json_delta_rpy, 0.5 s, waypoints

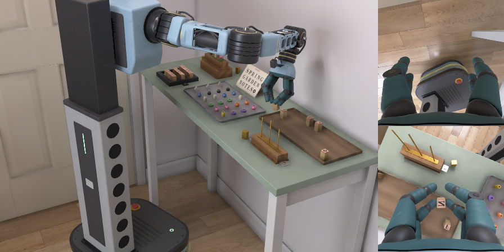R 284 -499 941, -46 -4 -89, -6 100 -2, 14, tips 19 -15 131, 19 15 131, -19 16 131, -19 -15 131. L 145 377 465, 0 0 -100, 87 -49 0, 112, tips 19 66 131, 19 -66 131, -19 -66 131, -19 66 131. Base. Camera -977 -1303 1626, 64 61 -47, 69 -73 -1

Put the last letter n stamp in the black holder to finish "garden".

{"right": {"position": {"x": 41.7, "y": 206.7, "z": 0.2}, "rotation": {"roll": 0.6, "pitch": 0.7, "yaw": -35.9}, "thumb": {"thumb_x": 0.0, "thumb_y": -0.1, "thumb_z": 0.0}, "index": {"index_x": 0.0, "index_y": 0.2, "index_z": 0.1}, "middle": {"middle_x": 0.0, "middle_y": -5.0, "middle_z": -1.0}, "ring": {"ring_x": 0.0, "ring_y": 3.7, "ring_z": -1.4}}, "left": {"position": {"x": 0.0, "y": 0.1, "z": -0.1}, "rotation": {"roll": -0.1, "pitch": 0.0, "yaw": 0.0}}, "base": {"forward": 0.0, "left": -0.1, "turn_left": 0.0}}
